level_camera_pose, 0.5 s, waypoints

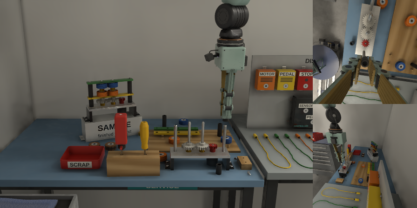R 255 372 1150, 0 100 1, -2 -1 100, 19. Camera 563, 0 29 96, 100 0 0
R564593537500600501498499600019

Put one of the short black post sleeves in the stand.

R564607537500600500500500600010
